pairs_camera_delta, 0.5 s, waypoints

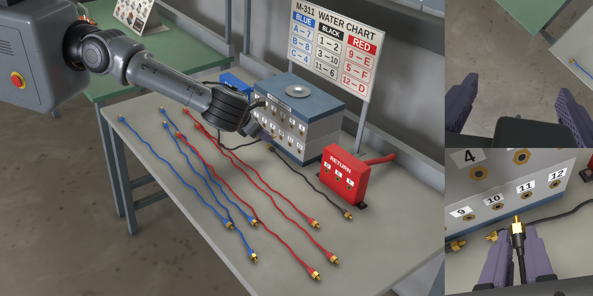R 153 -42 1544, 66 43 62, 35 55 -76, 18. L -650 -682 1699, 1 80 59, 90 26 -36, 94. Base. Camera 1771, -1 -80 -59

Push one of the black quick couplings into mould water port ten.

R: position x=+19 y=+12 z=+43 rotation rx=+0.5 ry=-10.4 rz=-7.2 grip=-18 | L: position x=+0 y=+0 z=+0
